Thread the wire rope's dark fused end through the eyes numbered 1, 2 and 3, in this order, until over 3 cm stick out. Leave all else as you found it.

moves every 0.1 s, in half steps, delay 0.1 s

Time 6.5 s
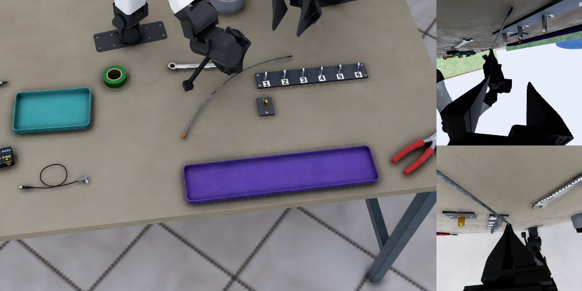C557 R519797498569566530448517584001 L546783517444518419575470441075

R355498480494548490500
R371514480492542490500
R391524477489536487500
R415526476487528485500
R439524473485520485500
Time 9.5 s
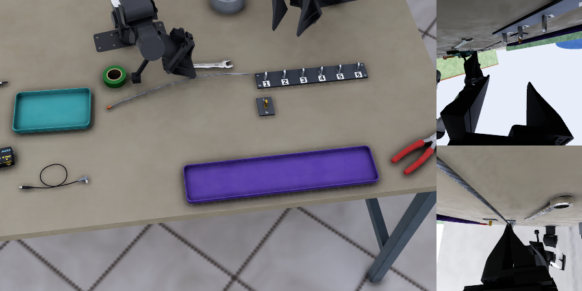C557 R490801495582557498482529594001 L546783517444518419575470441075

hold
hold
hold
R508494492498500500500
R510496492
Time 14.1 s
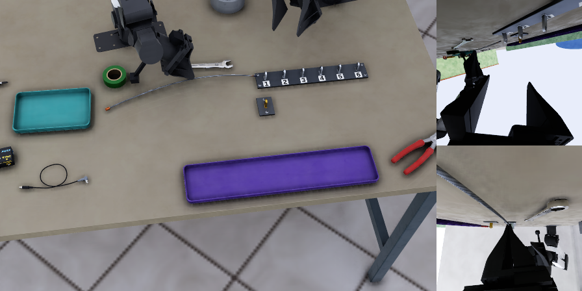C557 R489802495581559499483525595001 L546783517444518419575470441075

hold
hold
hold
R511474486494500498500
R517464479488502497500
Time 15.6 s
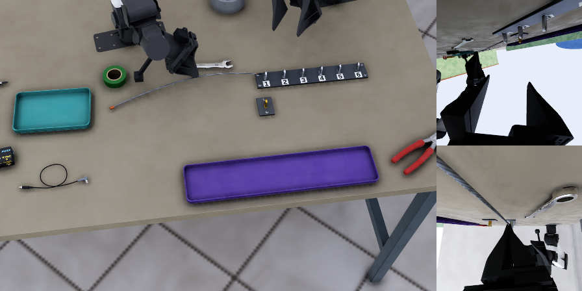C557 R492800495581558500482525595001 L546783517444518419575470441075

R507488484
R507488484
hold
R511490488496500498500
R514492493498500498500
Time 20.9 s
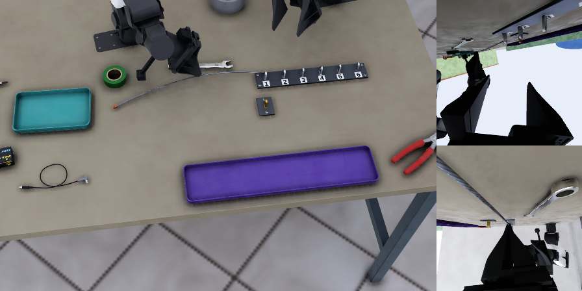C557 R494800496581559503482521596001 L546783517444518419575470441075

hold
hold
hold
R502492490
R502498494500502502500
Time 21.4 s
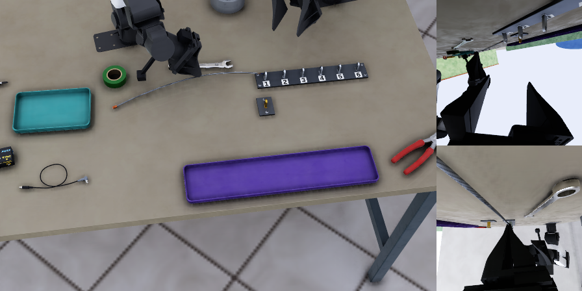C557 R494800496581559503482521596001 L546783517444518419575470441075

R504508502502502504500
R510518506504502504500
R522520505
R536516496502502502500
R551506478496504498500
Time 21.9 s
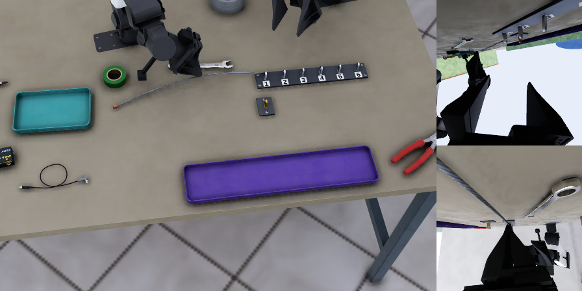C557 R495800496580560504481520596001 L546783517444518419575470441075

R560498467494504496500
R564496461
R562492461
R556486464
R545482468490506494500
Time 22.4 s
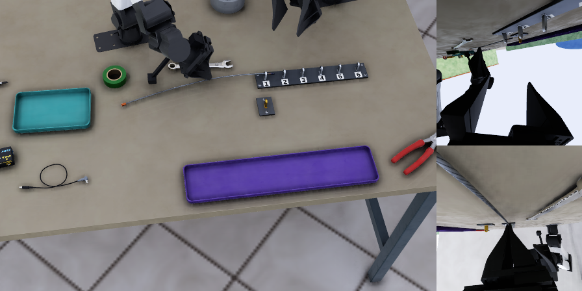C557 R502803496580560506480518596001 L546783517444518419575470441075

R533482475
hold
hold
hold
hold
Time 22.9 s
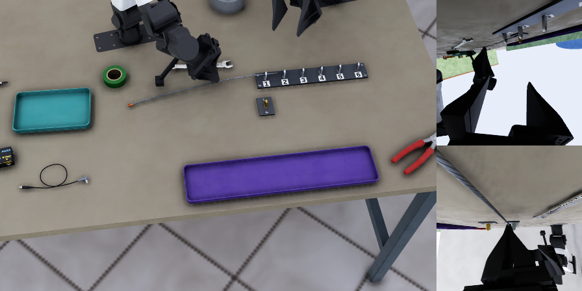C557 R507802494581559503481520596001 L546783517444518419575470441075

hold
hold
hold
R509498488498502500500
R506502490
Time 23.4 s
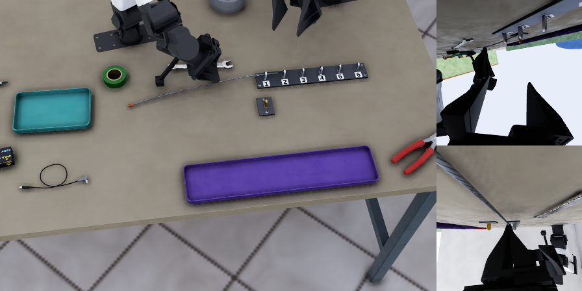C557 R507802494581559503482521596001 L546783517444518419575470441075

R506504490500500500500
hold
hold
hold
hold
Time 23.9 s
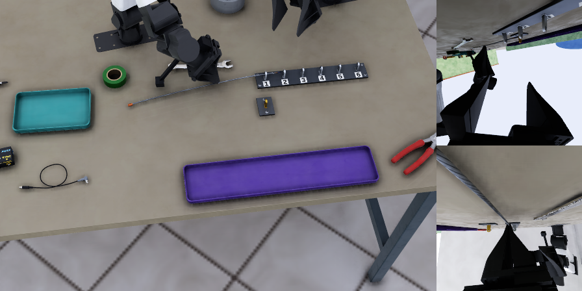C557 R506803494580559503482519596001 L546783517444518419575470441075

hold
hold
R510492490498502498500
R512492491498504498500
hold
hold
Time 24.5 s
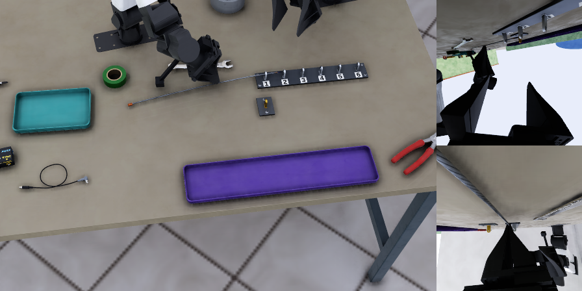C557 R507803494580559503482519597001 L546783517444518419575470441075

R510494490498504498500
hold
hold
hold
hold
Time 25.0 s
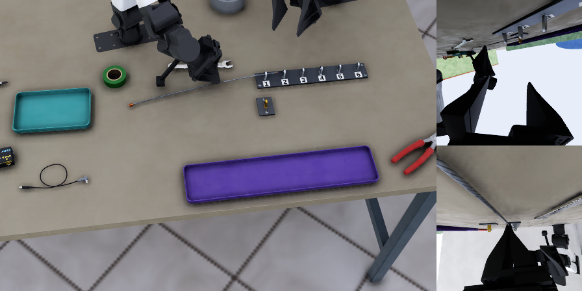C557 R507803494581559503483518597001 L546783517444518419575470441075

R514492491
R521490489496502498500
R529488489
R536488490
R548486492
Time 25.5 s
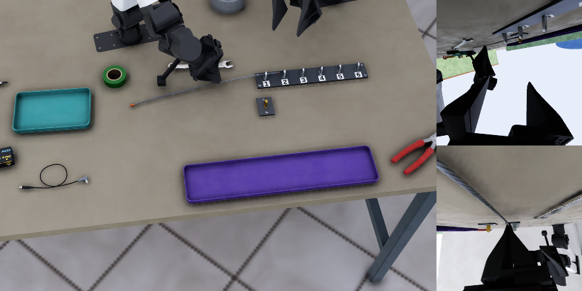C557 R508803494581559503483518597001 L546783517444518419575470441075

R558482493
R566480493496504496500
R568478491
R563480489496506494500
R553482488
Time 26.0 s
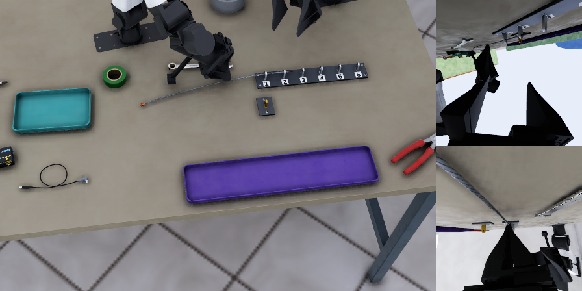C557 R515803496580559505481518597001 L546783517444518419575470441075

R539484488
hold
R523486485
R519486485
hold
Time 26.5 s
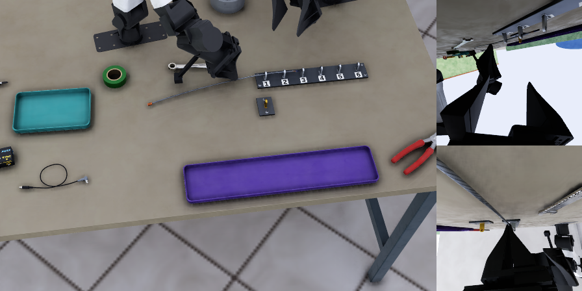C557 R519802496581559504483518597001 L546783517444518419575470441075

hold
hold
R519488489
R522488491
R528488491
R532486491
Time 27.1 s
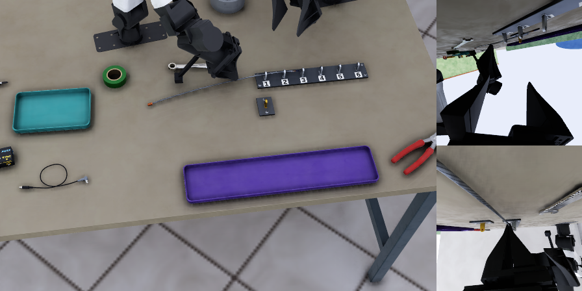C557 R519802496581558503483518597001 L546783517444518419575470441075

R536484494
R542482496496504496500
R550482500498504494500
R562476505
R574468507
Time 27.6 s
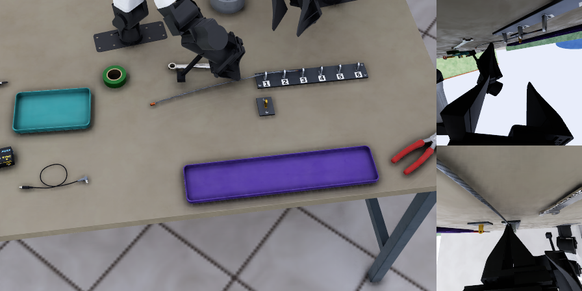C557 R521803497580561502484517597001 L546783517444518419575470441075

R584460510
R582456504495498484500
R560472497
hold
hold
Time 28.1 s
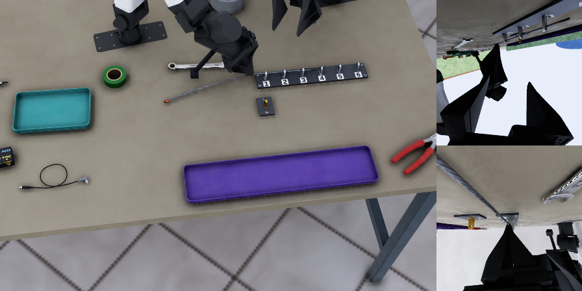C557 R530800500582558504483518597001 L546783517444518419575470441075

R522488491
hold
hold
hold
hold
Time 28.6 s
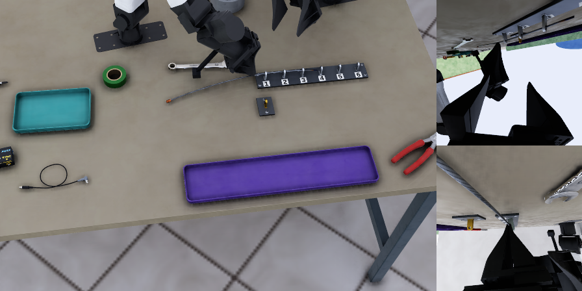C557 R531801500581558503484517597001 L546783517444518419575470441075

R518488493498502496515
hold
hold
hold
R516490493496502496506
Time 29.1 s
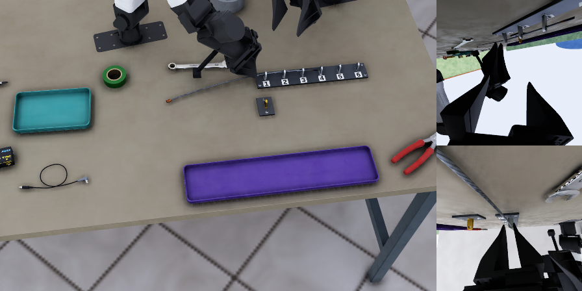C557 R531800500582558503484517597016 L546783517444518419575470441075

hold
R514488493
R506480492496498496500
R496468494496496496505
R488448493
R478428493496496498511
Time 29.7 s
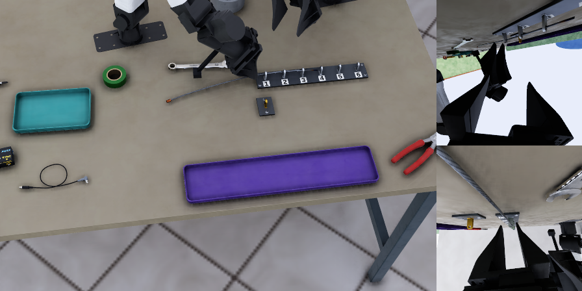C557 R532800500582557503484518597027 L546783517444518419575470441075

R468404495
R456388490496496496508
R444388494
R434398497500496502504
R434420503
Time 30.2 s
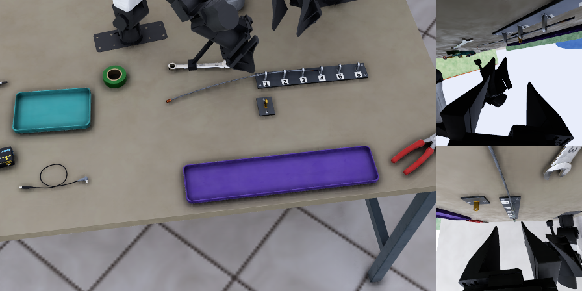C557 R528787497583555501485521597046 L546783517444518419575470441075

R444440510
R457460514
hold
hold
hold
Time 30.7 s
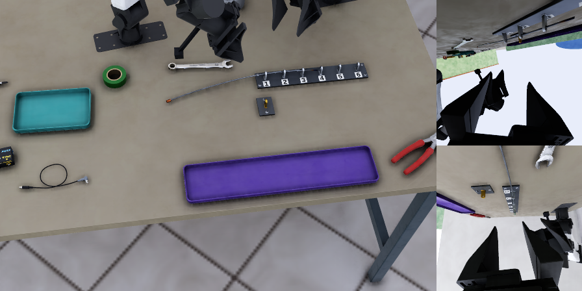C557 R520777497582557501485521597050 L546783517444518419575470441075

hold
hold
hold
hold
hold
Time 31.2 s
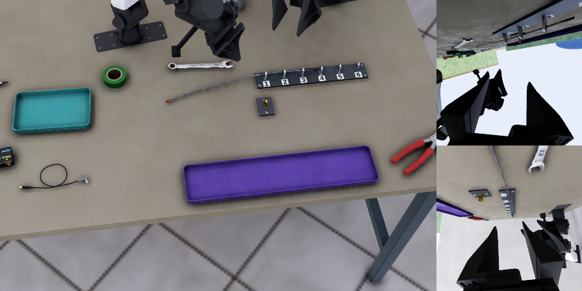C557 R518779498581559503483518597050 L546783517444518419575470441075

hold
hold
hold
hold
hold
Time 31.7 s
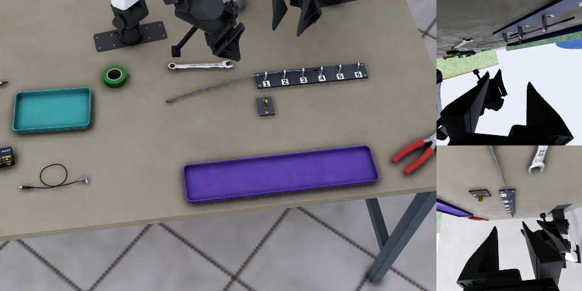C557 R518779498581559503483518597050 L546783517444518419575470441075

done
